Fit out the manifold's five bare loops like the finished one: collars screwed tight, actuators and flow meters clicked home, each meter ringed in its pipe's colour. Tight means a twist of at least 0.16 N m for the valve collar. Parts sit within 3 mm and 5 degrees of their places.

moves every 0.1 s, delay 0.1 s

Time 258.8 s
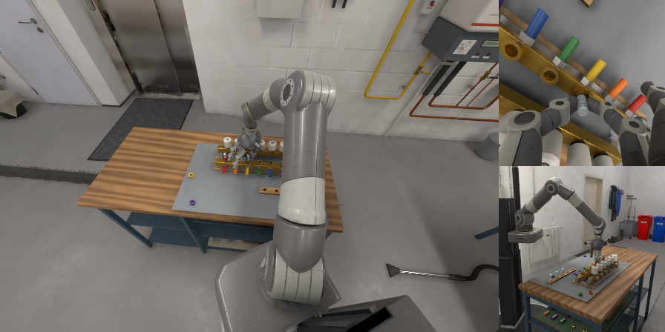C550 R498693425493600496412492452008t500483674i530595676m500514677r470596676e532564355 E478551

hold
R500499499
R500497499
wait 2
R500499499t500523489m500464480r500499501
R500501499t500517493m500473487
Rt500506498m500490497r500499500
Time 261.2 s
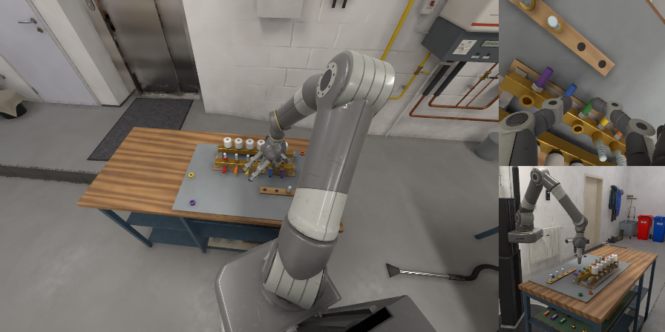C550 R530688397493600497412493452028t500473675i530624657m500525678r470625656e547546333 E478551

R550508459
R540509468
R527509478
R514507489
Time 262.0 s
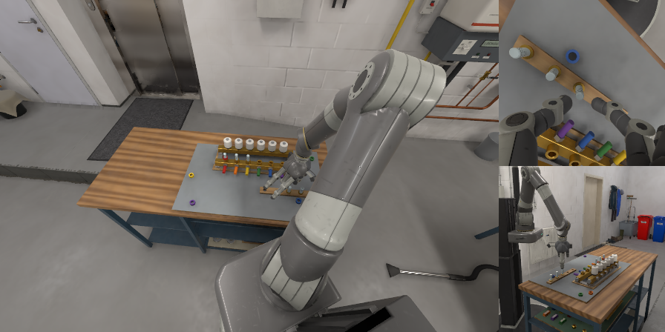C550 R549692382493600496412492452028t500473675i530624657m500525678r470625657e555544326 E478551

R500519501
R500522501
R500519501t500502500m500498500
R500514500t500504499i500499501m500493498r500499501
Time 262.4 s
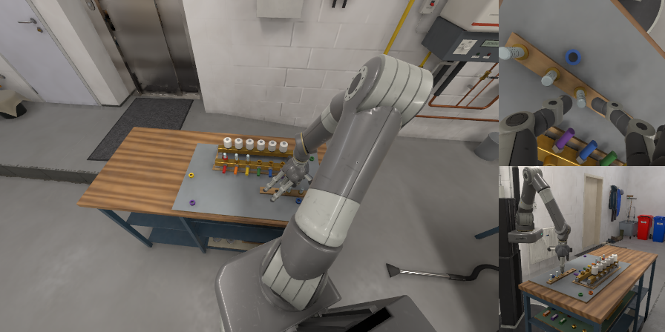C550 R549701382494600496412493452028t500474675i530624657m500524678r470625657e557549331 E478551

R500509500t500502500i500501500m500498500r500500499
R500504500t500503501m500497501
Rt500503501m500498501r500501499
Rt500504501m500496501
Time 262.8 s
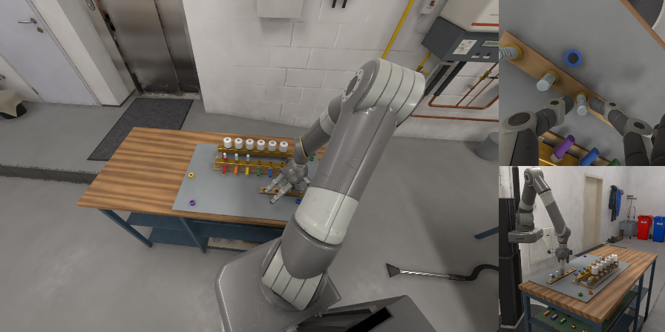C550 R549703382494600496412493452020t500477676i530624658m500520678r470621660e557550333 E478551

Rt500505500m500495500
R500498500t500505500m500495500
R500495500t500505500m500494500
R500490500t500504498i500501499m500492497r500502498
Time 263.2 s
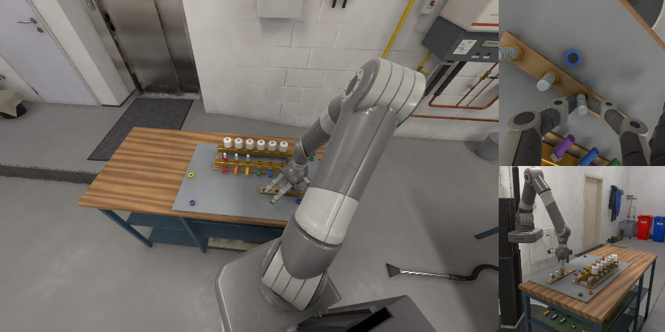C550 R549702382494600496412493452012t500481676i530623658m500516679r470623659e557550333 E478551

R500486500t500514494i500498502m500478489r500499501
R500483500t500523489i500494505m500465480r500495504
R500484500t500525487i500491507m500463478r500492506
R500490500t500526488i500491507m500463479r500492507
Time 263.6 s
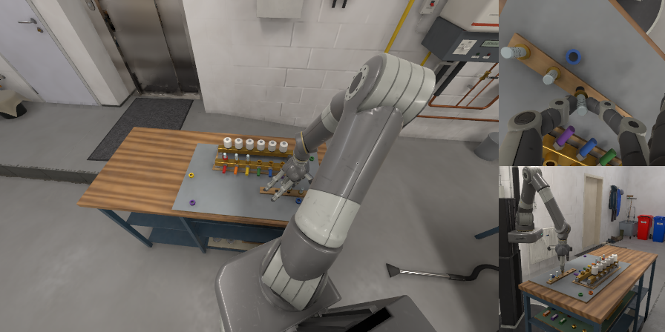C550 R549696382494600497412493452008t500483675i530616665m500514677r470617663e556546328 E478551

Rt500525488i500494504r500492506
R500500500r500492505
Ri500499500r500495503
R499499501
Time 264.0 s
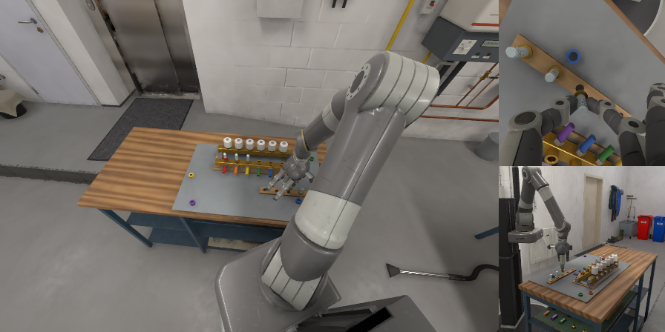C550 R549695382494600496412493452008t500483675i530604672m500514677r470604673e555545328 E478551

R492495508
R484492518
R472490532
R462489543
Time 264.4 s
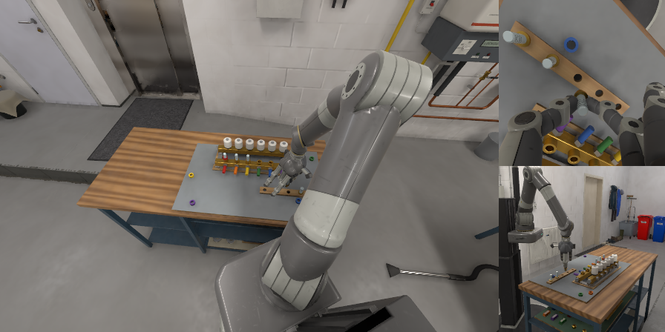C550 R542692391494600497412493452008t500483675i530602674m500514677r470602674e552546331 E478551

R458489548
R457490548
R457491548500500500500
R459492546
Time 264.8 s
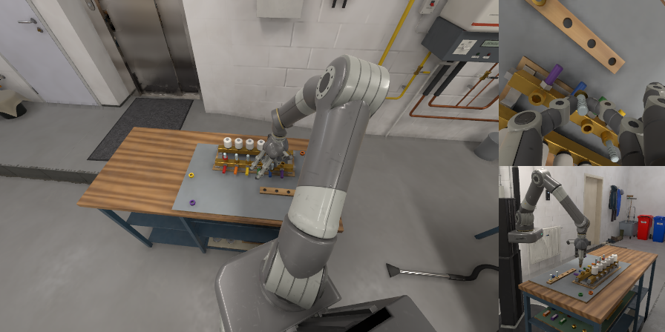C550 R523687412494600496412493453008t500483675i530602674m500514677r470602674e544553343 E478551

R469498535
R481504522
R492503510
R498501503
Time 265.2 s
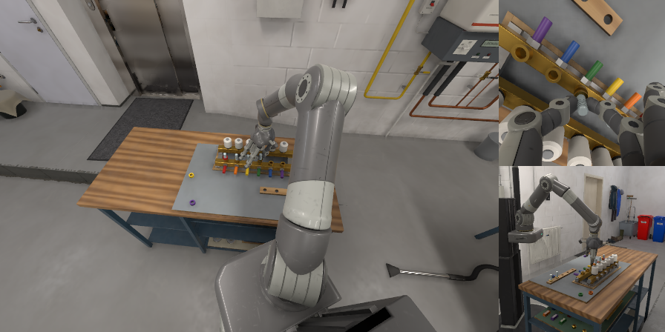C550 R513688423494600495412493453008t500483675i530602674m500514677r470602674e539559350 E478551

R500500500
R500500500500500501500
hold
hold
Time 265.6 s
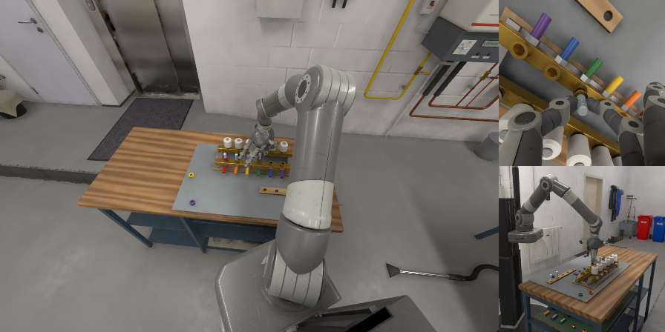C550 R513688423494600496412492453008t500483675i530602674m500514677r470602674e539560350 E478551

hold
R500501499
R500503499
R500505499
R500505500
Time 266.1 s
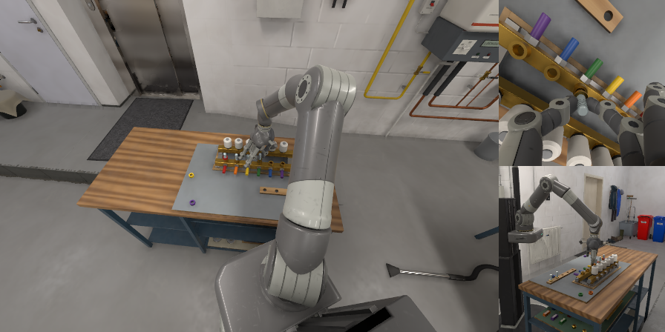C550 R513689423493600496412492453008t500483675i530602674m500514677r470602674e539560350 E478551

R500505500
R500504500
R500505500
R500505500
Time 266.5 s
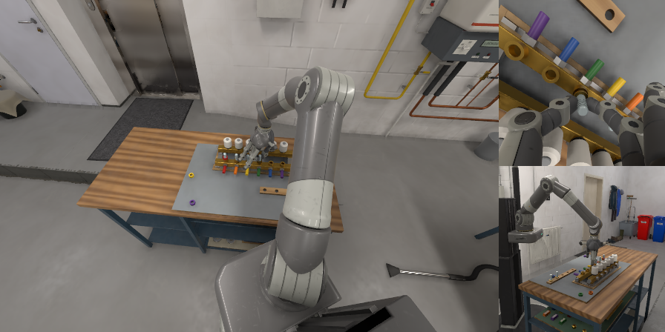C550 R513691423494600496412492453008t500483675i530602674m500514677r470602674e539561351 E478551

R500505500
R500505500
R500506500
R500508500
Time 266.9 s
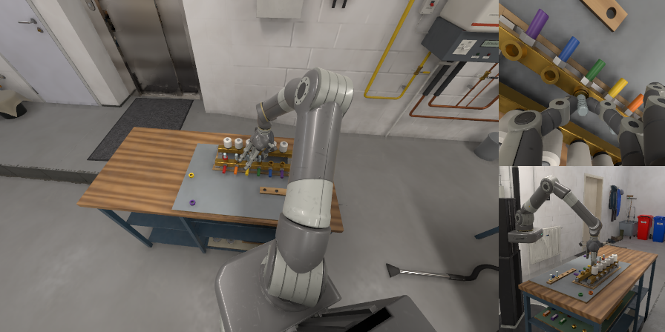C550 R513692423493600496412492453008t500483675i530602674m500514677r470602674e539562352 E478551

R500510500
R501511499
R500499500
hold
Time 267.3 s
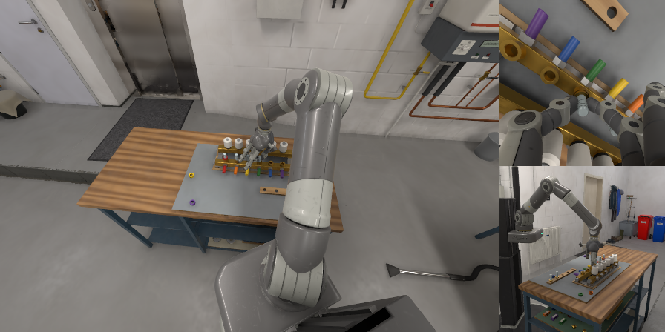C550 R513693424493600496412492452007t500484675i530602674m500514677r470602674e539562352 E478551

R500501501
hold
hold
hold
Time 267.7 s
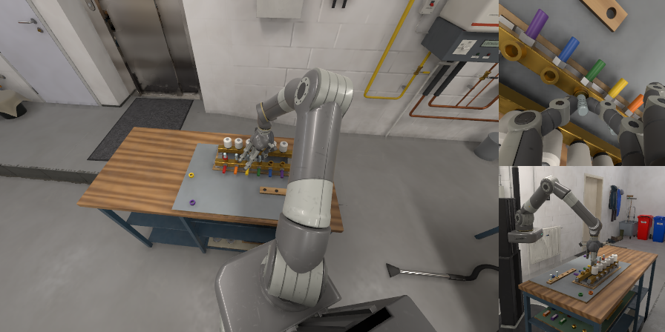C550 R513692423493600496412492453008t500483675i530602674m500514677r470602674e539562352 E478551

R500498500
R500497500
R500497500
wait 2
R500499500t500522490i500506496m500467482r500505497
R500500500t500516493i500505497m500476488
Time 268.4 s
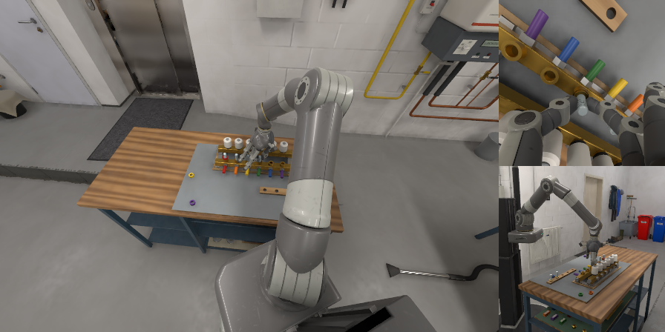C550 R513692423493600496412492453008t500483675i530602674m500514677r470602674e540562352 E478551

Rt500505498i500502499m500491497r500501499
Rt500499500i500499500m500501500r500498501
Rt500498500m500502500
R500501500t500497500m500502500
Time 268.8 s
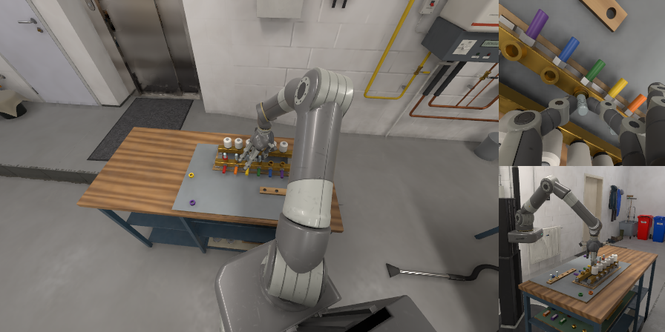C550 R513692423493600496412492453012t500481675i530602674m500516678r470600675e539562352 E478551

Rt500496500i500501500m500503500
Rt500492500i500512493m500508500r500513492
Rt500494500i500515490r500519487
R500499500i500509494m500505500r500515490
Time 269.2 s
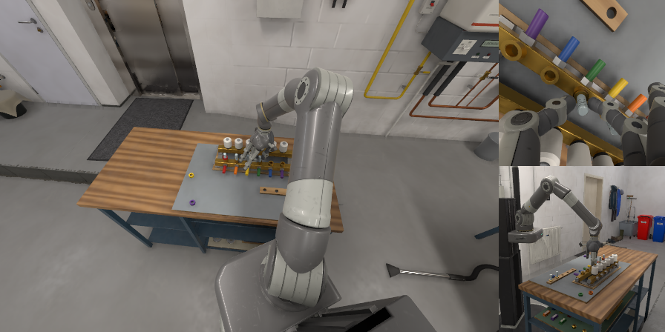C550 R513693423493600496412492453023t500476676i530609670m500522678r470605672e539562352 E478551

R501491499i500511491r500514489
R503481498t500499500i500509492
R514476487i500508493r500509493
R528478476i500505496r500505496
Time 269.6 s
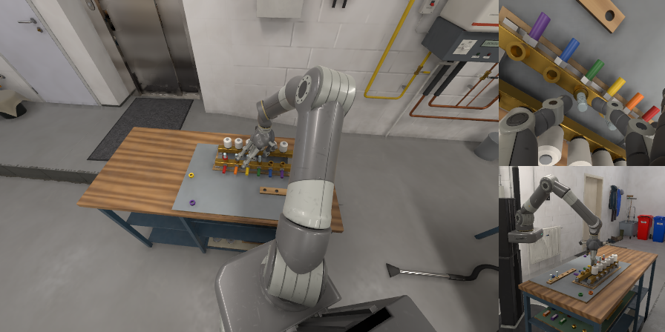C550 R515687422493600496412492452028t500473676i530621660m500525678r470619662e541557347 E478551

R540487468r500504496
R544498464
R544506463r500502498
R544509463
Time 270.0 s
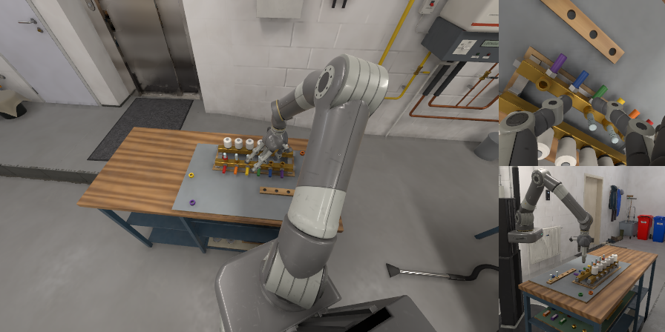C550 R532683407493600496412492452029t500473676i530625657m500525678r470624658e549548335 E478551

R544509463
R544510463
R544511463
R542512465500500499500
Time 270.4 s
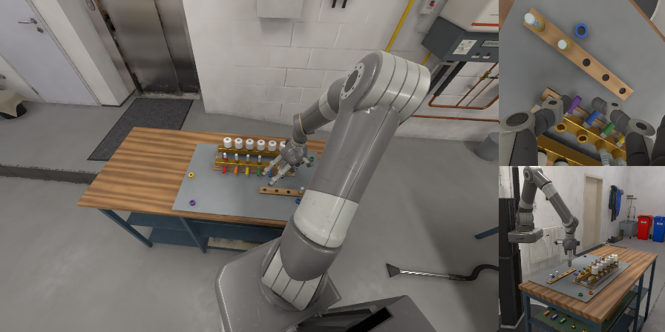C550 R551688391493600496412492452029t500473676i530625657m500525678r470625657e557545326 E478551

R532511473
R520510482
R509506492
hold
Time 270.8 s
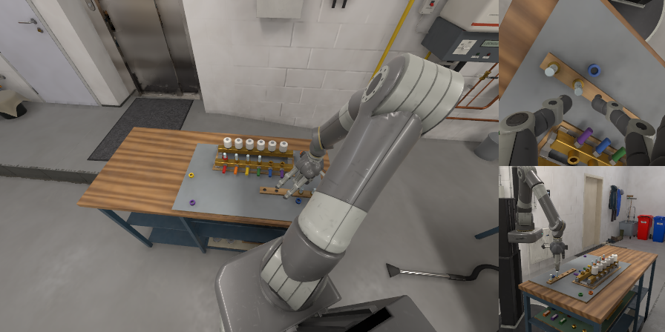C550 R563692380494600496412493452029t500473676i530625657m500525678r470625657e561545323 E478551

hold
hold
hold
hold
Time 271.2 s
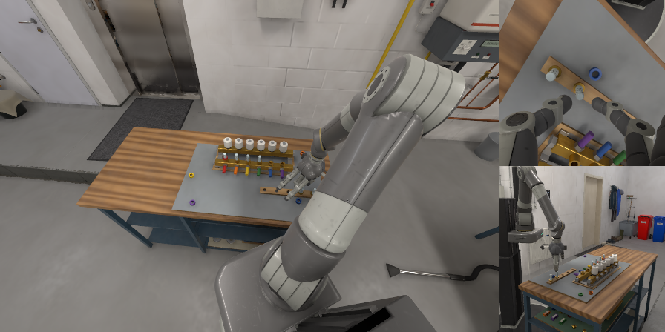C550 R564692380494600496412493452029t500473676i530625657m500525678r470625657e561545323 E478551

R500510501
R501520501501500501500
R501523501
R501519500t500502500m500498500
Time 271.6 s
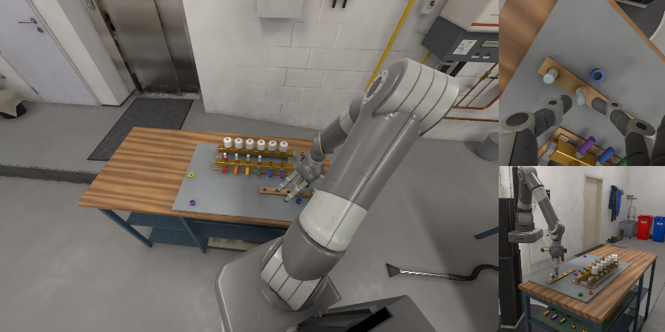C550 R564699381493600497412492452029t500473676i530625657m500525678r470625657e563549327 E478551

R499514500t500504499i500499501m500493498r500499501
R499509500t500503500i500500499m500497500r500501500
Rt500504500m500496500
Ri500501499m500497501
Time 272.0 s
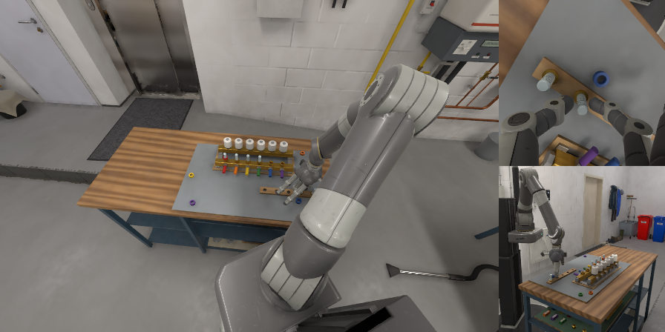C550 R564704381493600497412492452021t500476675i530622660m500521678r470625656e565551329 E478551

R500500500t500504500m500496500
R500500500t500504500m500495500
R500498500t500504500m500495500
R500495500t500504500m500495500
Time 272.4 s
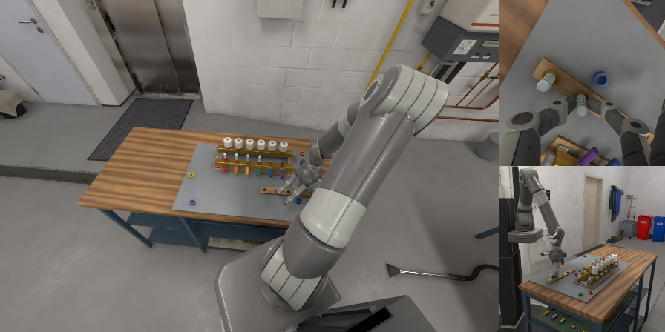C550 R564703381493600497412493452013t500480676i530622659m500516678r470624658e565551329 E478551

R500490500t500504499i500502498m500492497r500500499
R500486500t500513494i500498501m500478489r500497503
R500483500t500522489i500495504m500466480r500494505
R500483500t500524488i500493506m500464479r500492506
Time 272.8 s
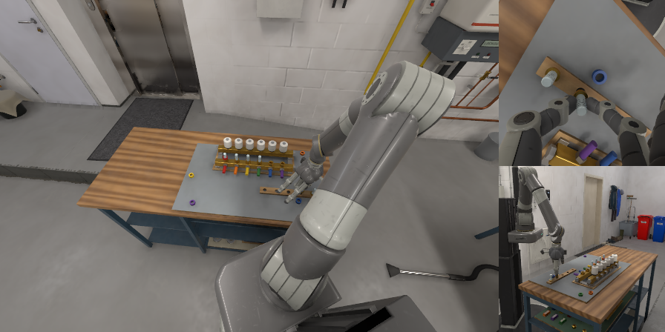C550 R564698381493600497412493452008t500482675i530617664m500514677r470620661e563548326 E478551

R500490500t500524488i500494504m500464479r500492506
R500497500i500495503r500492506
Ri500495503r500492505
Rt500523489i500492505r500492505
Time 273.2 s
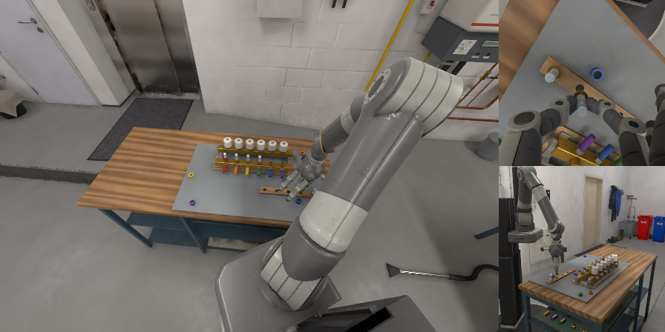C550 R564695381493600497412493452008t500483675i530610669m500514677r470610669e562547324 E478551

R498499501i500492505r500494504
R492496508i500493504r500493504
R484492518r500496502
R472490531
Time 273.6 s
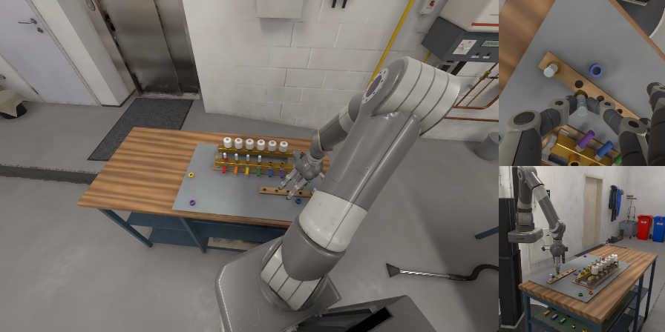C550 R560693385493600497412493452008t500483675i530601674m500514677r470601674e560547326 E478551

R462489542i500497501r500498501
R458490548499500499500
R458490548i500497501r500497501
R457491547i500496501
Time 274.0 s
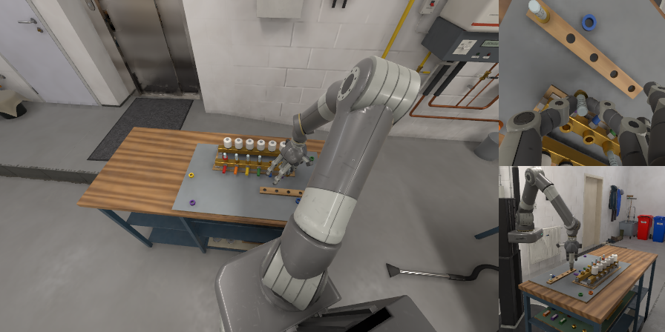C550 R543689405494600496412493453008t500483675i530598675m500514677r470599675e553551336 E478551

R459492546i500497501r500498501
R469498535r500497501
R480504522
R491503510
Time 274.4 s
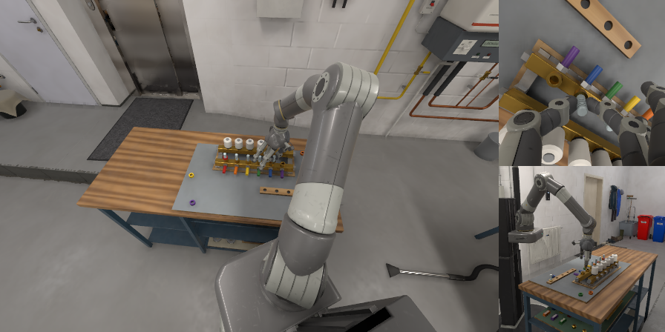C550 R529688420494600496412493453008t500483675i530595676m500514677r470595676e546558346 E478551

hold
hold
hold
R500500500
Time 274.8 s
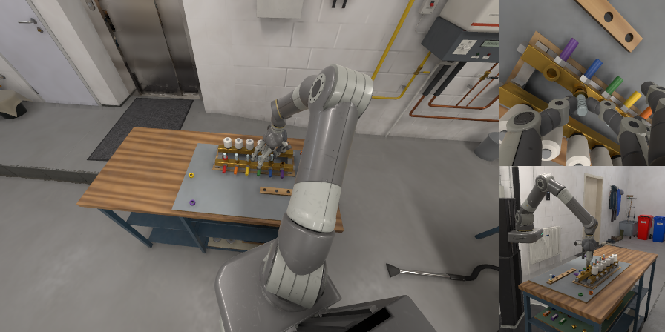C550 R529688421494600496412493452008t500483675i530595676m500514677r470595676e546558347 E478551

R500502500
R501504500501499501500
R501505500
R501504500
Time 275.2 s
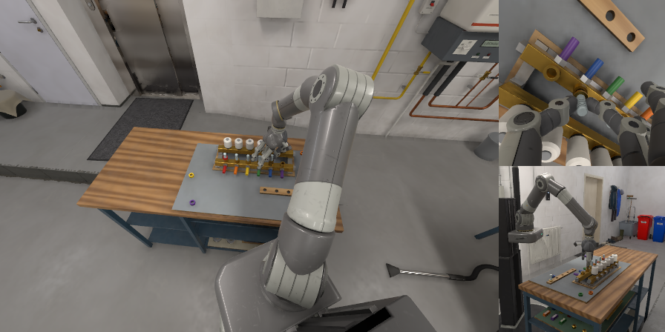C550 R529689421493600497413493452008t500483675i530595676m500514677r470595676e547559347 E478551

R500504500
R500505500
R500505500
R500505500
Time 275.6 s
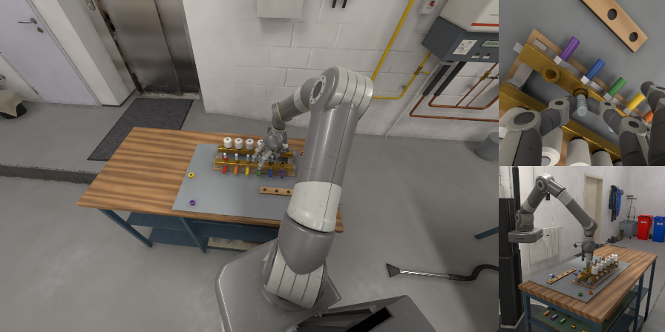C550 R529691421493600497413493452008t500483675i530595676m500514677r470595676e547560348 E478551

R500505500
R500505500
R500505500
R500507500
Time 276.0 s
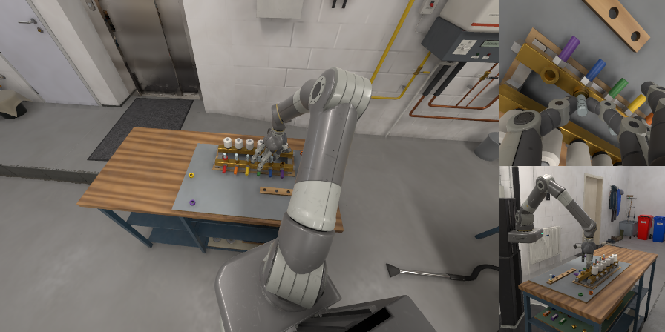C550 R529693422493600497413493452008t500483674i530595676m500514677r470595676e547560349 E478551

R500509500
R500511499
R500500501
R500499500
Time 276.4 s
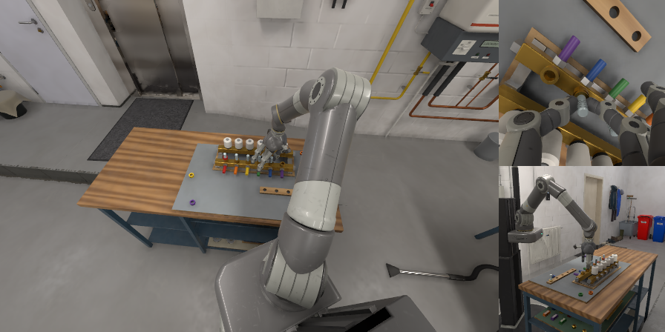C550 R529693422493600497413493452008t500483674i530595676m500514677r470595676e547560349 E478551

hold
hold
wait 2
R500498500
R500496500
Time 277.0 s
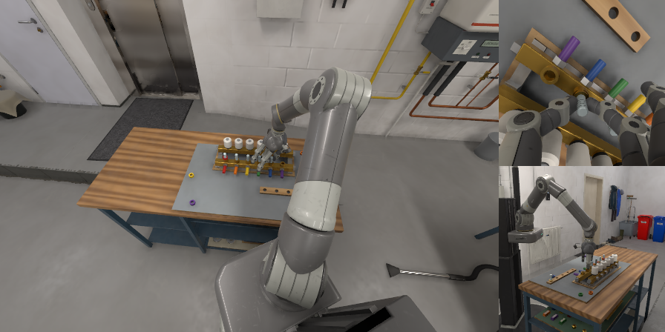C550 R529693421493600497413493452008t500483674i530595676m500514677r470595676e547560349 E478551

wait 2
R500498500
R500500500t500517492m500472486
Rt500506498m500490497
R500500500500501500500t500499500m500501500
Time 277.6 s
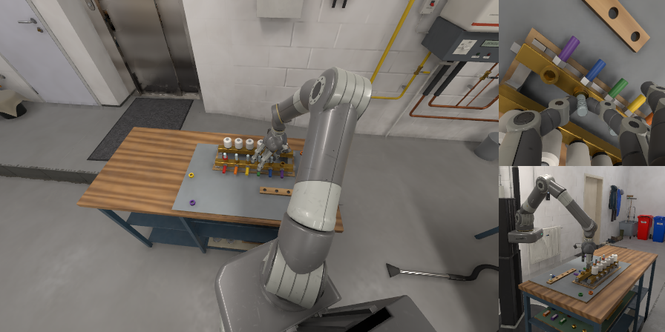C550 R529693421493600497413493452008t500483675i530595676m500514677r470595676e547560349 E478551

Rt500498500m500502500
Rt500497500m500502500
Rt500496500m500503500
Rt500492500i500514493m500508500r500514492
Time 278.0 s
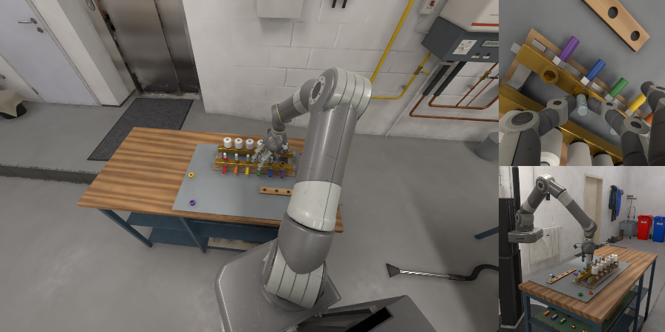C550 R529693421493600497412493452015t500479675i530595676m500518678r470595676e547560349 E478551

Rt500494501i500517491r500520489
Ri500516490r500520488
R500493499i500516489r500516489
R501483498i500513490r500511492
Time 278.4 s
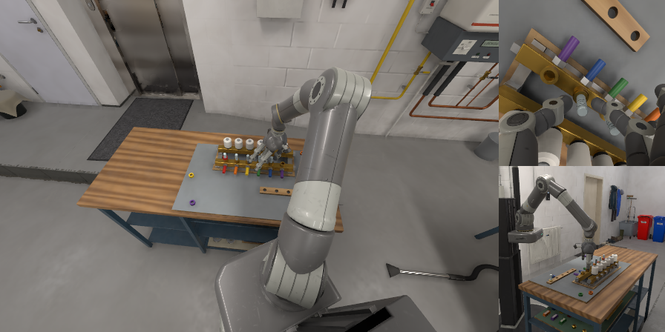C550 R529692421493600497412493452028t500474676i530615665m500525678r470617663e547560348 E478551

R512477490500501500500i500509493
R526477479499502500500i500503497r500503497
R538485470499504500500i500504496
R543496464499504500500i500503497r500503497
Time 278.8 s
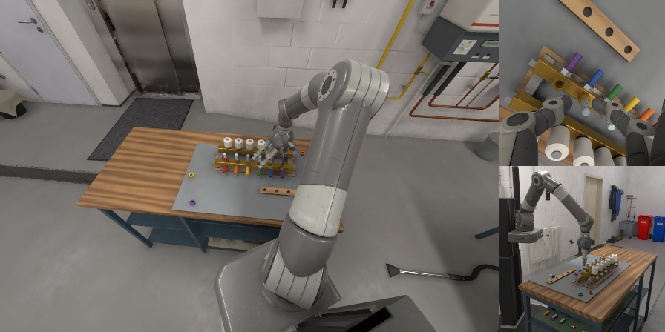C550 R539683413493600497411493455028t500473676i530622660m500525678r470622660e550551338 E478551

R545504463500504500500i500504496r500504496
R545508463500505500500
R544509463499505500500
R544510464499504500500i500503497
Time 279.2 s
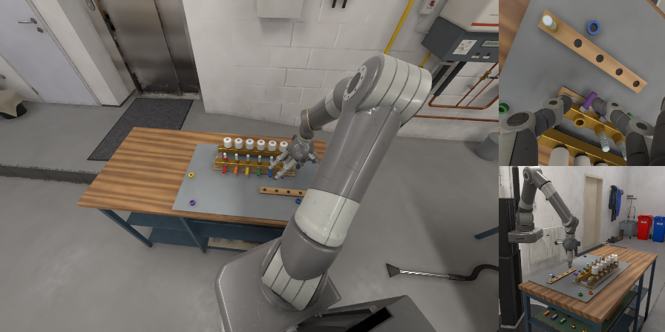C550 R558686396493600498408493462028t500473676i530622660m500525678r470622660e557547328 E478551

R544511464499504500500r500505496
R543512464499504500500
R534511471499503499500r500502498
R522510482500502499500i500503497
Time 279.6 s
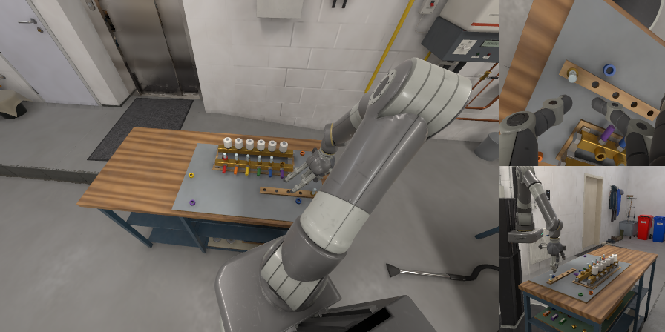C550 R576690381493600497406492467028t500473676i530621660m500525678r470625656e565546322 E478551

R510507491
R504503497
Ri500503497
hold
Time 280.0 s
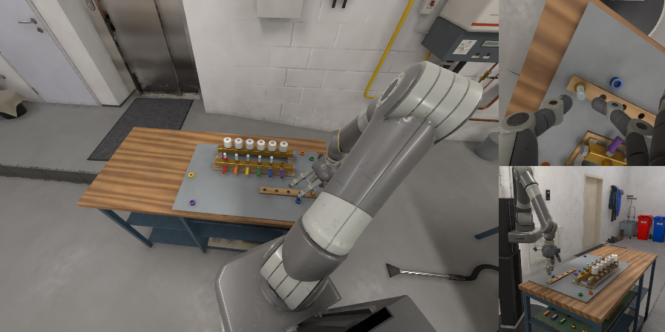C550 R579692379493600498406493467028t500473676i530619662m500525678r470625657e566547321 E478551

Ri500503497
Ri500503497
R500503500500501500500i500506494
R499511500
R498519500
